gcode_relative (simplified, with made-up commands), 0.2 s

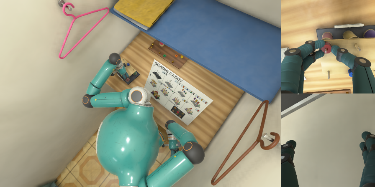R 267 -113 109, 17 -99 -1, 35 7 -93, 126, tips 0 -75 146, 12 74 147, -12 74 147. L -130 459 99, 3 -1 -100, -65 76 -3, 12, tips 0 14 145, 12 -14 146, -12 -15 146. Base. Camera 162 35 1073, -15 28 -95, 99 10 -13

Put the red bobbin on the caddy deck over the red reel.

T2 G91 G1 X0.1 Y-0.1 Z1.3 A0.0 B0.0 C0.0 S16.3
T2 M100 (thumb) 0.0 2.9 0.5
T2 M100 (index) 0.0 -3.6 0.3
T2 M100 (middle) 0.0 -3.6 0.4
